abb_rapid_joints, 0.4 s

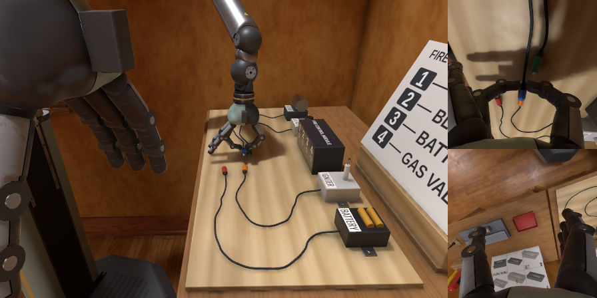R joints -37 133 20 106 -57 25 45, 497 -407 315, 0 0 -100, 0 100 0, 126, tips 0 -75 145, 23 74 147, 0 74 147, -23 74 147. L joints 78 44 -117 95 -50 -7 -27, 477 240 27, 0 -11 -99, 97 25 -3, 7, tips 0 15 128, 23 -97 134, 0 -10 128, -23 -96 135. Torso joints 827. Base. Camera 652 -559 452, -25 85 -46, 96 27 -3
T_ROB_R: MoveAbsJ [-36.5,132.5,19.9,106.5,-56.7,24.8,45.1], vmax, fine, tool0;
T_ROB_R: g_MoveTo 126.1;
T_ROB_R: Set_thumb [0.0,-75.3,145.1];
T_ROB_R: Set_index [23.0,73.6,146.7];
T_ROB_R: Set_middle [0.0,73.6,146.7];
T_ROB_R: Set_ring [-23.0,73.6,146.7];
T_ROB_L: MoveAbsJ [78.1,43.9,-117.2,94.8,-50.2,-7.5,-26.8], vmax, fine, tool0;
T_ROB_L: g_MoveTo 6.5;
T_ROB_L: Set_thumb [0.0,14.7,127.9];
T_ROB_L: Set_index [23.0,-97.2,133.6];
T_ROB_L: Set_middle [0.0,-9.6,128.4];
T_ROB_L: Set_ring [-23.0,-95.7,134.9];
Set_torso [826.9];
Set_base [0.0,0.0,0.0];

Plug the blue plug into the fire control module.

T_ROB_L: MoveAbsJ [79.1,45.2,-116.9,96.4,-51.2,-7.4,-26.6], vmax, fine, tool0;
T_ROB_L: g_MoveTo 26.6;
T_ROB_L: Set_thumb [0.0,23.3,129.1];
T_ROB_L: Set_index [23.0,-102.9,129.1];
T_ROB_L: Set_middle [0.0,-21.7,130.5];
T_ROB_L: Set_ring [-23.0,-102.7,128.8];
